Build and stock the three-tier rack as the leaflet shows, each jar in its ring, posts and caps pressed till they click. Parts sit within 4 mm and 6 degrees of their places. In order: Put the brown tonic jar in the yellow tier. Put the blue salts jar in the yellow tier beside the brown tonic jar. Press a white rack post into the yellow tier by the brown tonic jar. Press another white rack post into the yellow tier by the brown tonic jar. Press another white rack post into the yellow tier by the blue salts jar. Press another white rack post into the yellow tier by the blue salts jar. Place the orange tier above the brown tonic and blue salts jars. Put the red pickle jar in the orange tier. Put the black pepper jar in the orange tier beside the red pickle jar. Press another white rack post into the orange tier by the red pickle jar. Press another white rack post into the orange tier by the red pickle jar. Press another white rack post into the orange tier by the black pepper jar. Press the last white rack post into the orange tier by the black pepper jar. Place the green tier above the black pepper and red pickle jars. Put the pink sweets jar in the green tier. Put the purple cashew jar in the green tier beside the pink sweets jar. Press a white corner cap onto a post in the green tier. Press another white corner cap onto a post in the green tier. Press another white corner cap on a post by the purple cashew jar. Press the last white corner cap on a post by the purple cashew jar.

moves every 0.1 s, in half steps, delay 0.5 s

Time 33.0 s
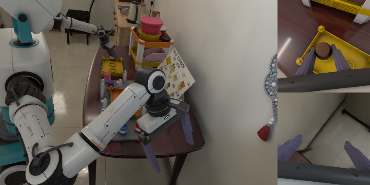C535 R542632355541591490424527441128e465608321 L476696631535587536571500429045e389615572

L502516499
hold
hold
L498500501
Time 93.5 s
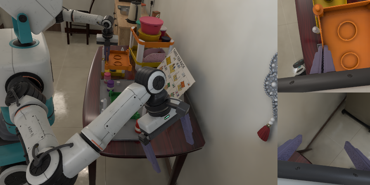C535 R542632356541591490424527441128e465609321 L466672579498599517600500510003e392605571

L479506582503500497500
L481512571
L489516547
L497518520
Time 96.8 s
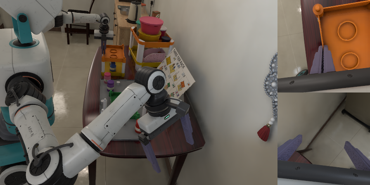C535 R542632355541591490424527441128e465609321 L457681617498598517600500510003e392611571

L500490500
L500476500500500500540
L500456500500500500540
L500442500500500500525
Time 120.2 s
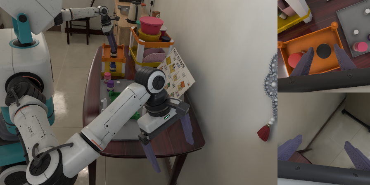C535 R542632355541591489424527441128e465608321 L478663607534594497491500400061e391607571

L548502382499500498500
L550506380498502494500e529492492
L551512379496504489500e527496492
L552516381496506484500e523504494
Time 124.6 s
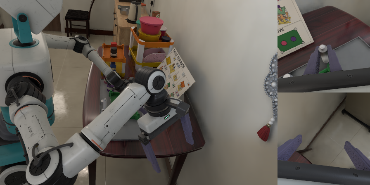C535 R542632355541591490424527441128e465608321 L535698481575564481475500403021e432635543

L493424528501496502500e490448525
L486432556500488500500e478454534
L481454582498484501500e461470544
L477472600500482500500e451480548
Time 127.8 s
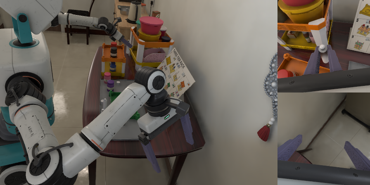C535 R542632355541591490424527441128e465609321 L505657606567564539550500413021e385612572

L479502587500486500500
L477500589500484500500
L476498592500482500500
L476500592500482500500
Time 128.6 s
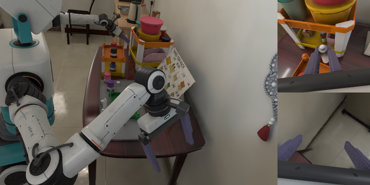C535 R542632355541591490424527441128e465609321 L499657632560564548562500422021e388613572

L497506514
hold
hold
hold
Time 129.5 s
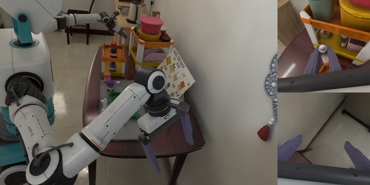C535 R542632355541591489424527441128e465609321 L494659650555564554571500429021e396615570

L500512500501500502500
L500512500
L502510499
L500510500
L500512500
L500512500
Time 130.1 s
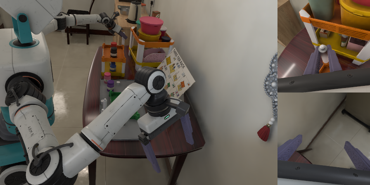C535 R542632356541591489424527441128e465609321 L494661650554564554571500429021e396616570

L498516501
L498520501
L500526500
L500530500
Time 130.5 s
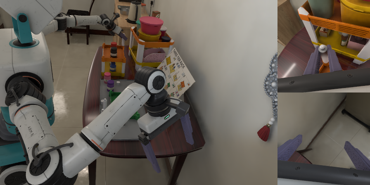C535 R542632355541591490424527441128e465609321 L494663650554564554571500429021e397616570

L500536500
L501506504500500500500
L501506502498500501500
hold
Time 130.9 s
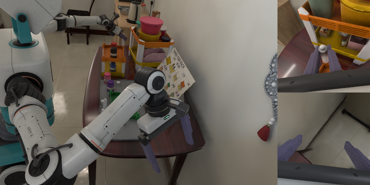C535 R542632355541591490424528441128e465609321 L494663650555563555571500429021e396617570

hold
hold
hold
L501502502
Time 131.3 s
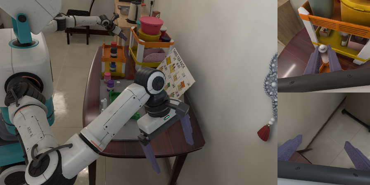C535 R542632355541591490424527441128e465609321 L494663650555564554571500429021e396617570

hold
hold
L500502500
hold
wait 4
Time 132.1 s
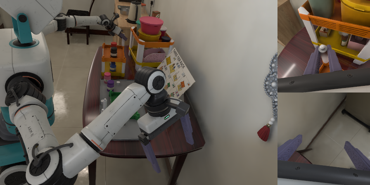C535 R542632355541591490424527441128e465609321 L494663650555564554571500429021e396617570

L500500500500500500515
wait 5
L500496500
L502486499498500501500
L502468499
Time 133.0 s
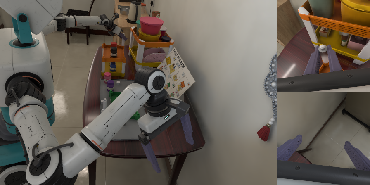C535 R542632355541591490424527441128e465609321 L494663650555564554571500429033e396617570

L500442500
L499426498501500502504
L497430492
L497444475
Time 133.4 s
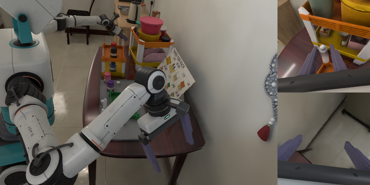C535 R542632356541591489424527441128e465609321 L494662650555564554571500429036e396616570

L494464443498498501500
L490482410496500501500
L487496390495500504500
L488508379496500506500
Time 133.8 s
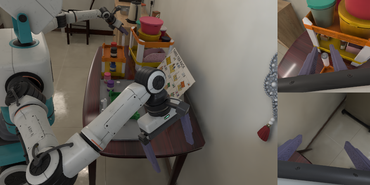C535 R542632355541591489424527441128e465609321 L494648649554564554570500429036e396611570

L487516373494500507500
L487520373492500507500e479494501
L488522374492500507500e489490500
L489524372492500507500
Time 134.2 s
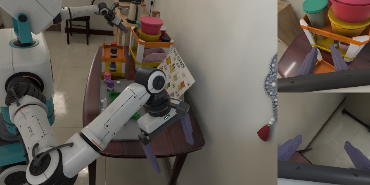C535 R542632355541591489424527441128e465609321 L492642632553566553571500429040e385608572

L489528372490500508500
L489528372490502508500
L490530374490502508500
L492532373492500507500
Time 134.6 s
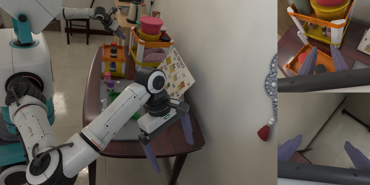C535 R542632355541591489424527441128e465609321 L489646604550570551571500430040e380607573

L492536373493500509500e557488488
L492536373491500510500
L491536376490500508500
L489536376492500507500
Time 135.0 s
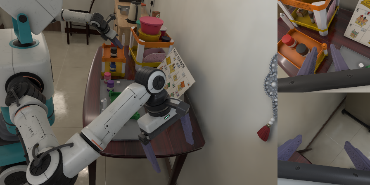C535 R542632355541591489424527441128e465609321 L486651577547575547571500429040e384607572

L489536376492500507500
L489536376492500507500
L489538376494500507500e587506453
L489538378494502507500e587506442
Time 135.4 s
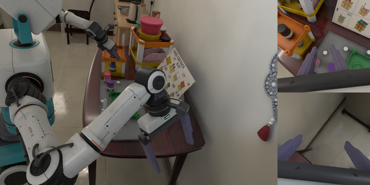C535 R542632355541591489424527441128e465609321 L484659549542580543571500430040e397606569

L488540379494502507500e584514437
L488542385493500505500e577516431
L489542400e567500428
L493538424499500503500e552494438
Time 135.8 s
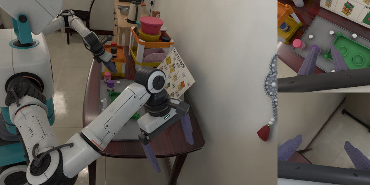C535 R542632356541591489424527441128e465609321 L481667522538584539571500430040e416607560

L495530453
L498524477
L500512494
hold
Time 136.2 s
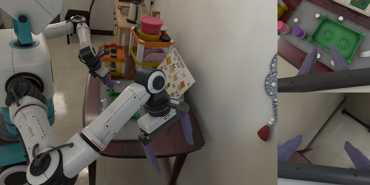C535 R542632355541591489424527441128e465609321 L478676497536586536571500430040e433609545

hold
hold
L500510500
L499524498497502499500
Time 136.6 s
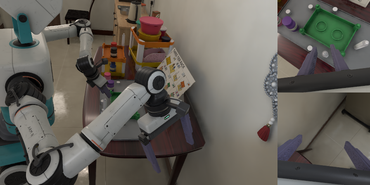C535 R542632356541591489424527441128e465609321 L477681491535587536571501430040e438610539

L499542498
L500558500
L500562500
L500554500
L500540500
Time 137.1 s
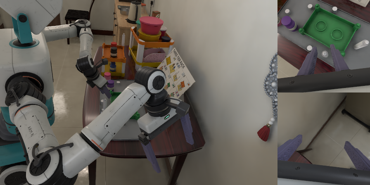C535 R542632355541591490424527441128e465609321 L477682491535587535571500429040e438611539

L499526498500500500500
L500512500
L500504500
hold
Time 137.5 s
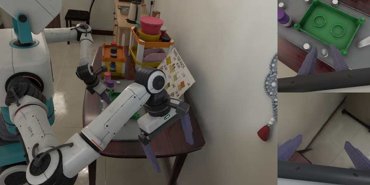C535 R542632355541591490424527441128e465609321 L477694491536587535570499429040e438619539

L500500500500500500471
hold
hold
hold
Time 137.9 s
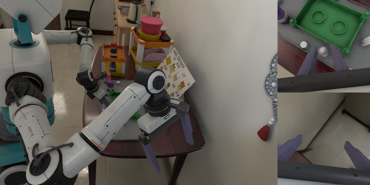C535 R542632355541591490424527441128e465609321 L477699491536587535570500429040e438621538

hold
hold
L500498500
L500486500
L501470502
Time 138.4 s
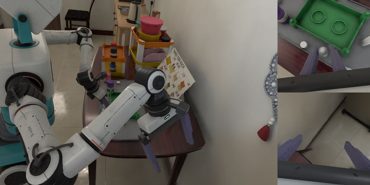C535 R542632355541591490424527441128e465609321 L477699491536587535570500429021e438621538

L499442503
Re500500500 L500418504e495448508
L497404516500498500500
L493404534500496500500
L491418563501494502500
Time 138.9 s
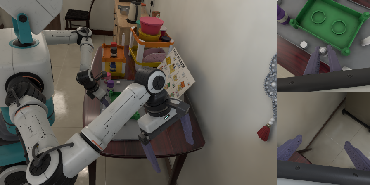C535 R542632355541591489424527441128e465609321 L477697491536587535570499429021e438619539

L489438585501492502500
L487460598500492500500
L485476605502494499500
L484486608502494499500e411492560
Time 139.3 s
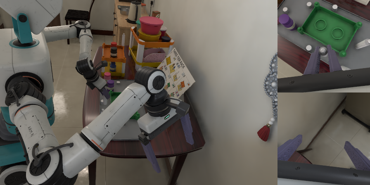C535 R542632355541591490424527441128e465609321 L477679493536587535571499430021e434608543

L485488610502492499500
L484486608500492500500
L484488608501492502500
L485488610503492501500
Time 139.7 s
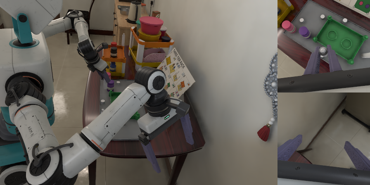C535 R542632355541591490424527441128e465609321 L474667512534587536574499433021e418604558

L485486610502492499500
L485486610502494499500
L485486610500494500500e433502510
L484488608500492500500
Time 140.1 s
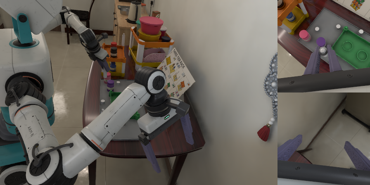C535 R542632355541591490424527441128e465609321 L471664536532587538578499437021e398604568

L484486608502492499500
L484488608502492499500
L484488608502494499500
L484488608502494499500
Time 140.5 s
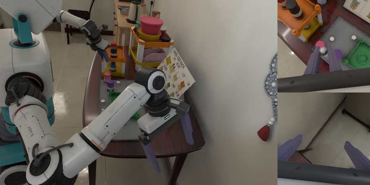C535 R542632355541591490424527441128e465609321 L468661561529587540581500441021e382606572

L484486608502492499500
L487486609502492499500e489498500
L487486609502494499500e500494500
L486486607502494499500e506496500
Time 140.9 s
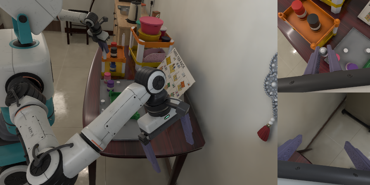C535 R542632355541591490424527441128e465609321 L465658584527587541584499446021e373608573

L486486607502492499500e517498500
L486486607502492499500e525492499
L485490605502492499500
L488508594502494499500
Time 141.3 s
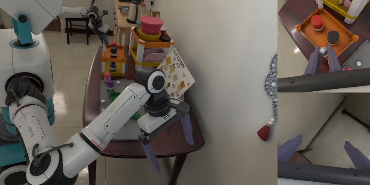C535 R542632356541591490424527441128e465608321 L462656609525587542587500450021e371608573

L492528576502496499500
L498534546
L502530516502498499500
L502518499
